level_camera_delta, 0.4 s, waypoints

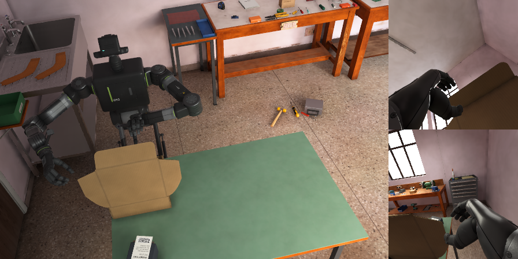R -656 1145 971, 75 64 -20, -6 -22 -97, 44, tips 15 17 124, 21 76 125, 4 77 125, -12 77 122, -28 78 110. L -371 1099 1138, 19 14 -97, -2 99 14, 50, tips 15 -14 124, 21 -79 126, 4 -80 125, -12 -81 122, -27 -82 109. Base. Camera 1499, -6 68 73, 100 8 0

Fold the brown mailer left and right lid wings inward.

R500500499500500500501t500500500i500500500m500500500r500500500l500500500 L518501502507503507495t500497500i500502500m500501500r499504500l500502500 B500500500
